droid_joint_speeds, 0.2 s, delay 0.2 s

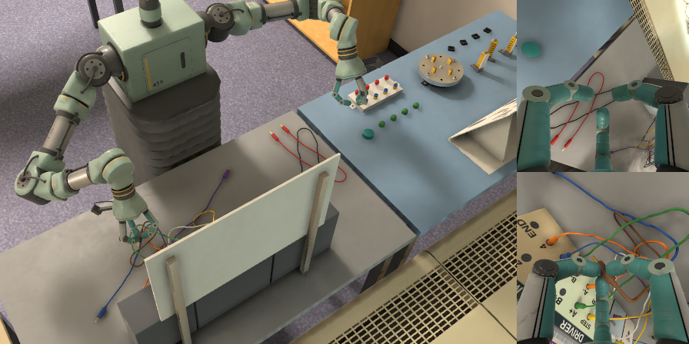R joints 47 53 -33 124 107 -135 -22, 492 -324 979, 41 -5 -91, -43 87 -24, 10, tips 0 -12 132, 12 6 132, -12 6 132. L joints 62 81 -42 113 110 -94 -130, 492 448 1089, 55 -9 -83, 82 -12 56, 26, tips 0 21 133, 18 -10 133, -18 -11 133. Torso joints 380. Base. Camera 1300 -538 2317, -49 37 -79, 57 82 3

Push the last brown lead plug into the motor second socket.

[-0.19, -0.14, 0.28, -0.06, -0.34, -0.05, -0.91, 1.00, 0.000, 0.000, 0.000, 0.000, 0.000, 0.000, 0.000, 0.000, 0.000, 0.00, 0.00, 0.00, 0.00, 0.00, 0.00, 0.00, 0.81, 0.000, 0.000, 0.000, 0.000, 0.000, 0.000, 0.000, 0.000, 0.000, 0.001, 0.000, 0.000, 0.00]
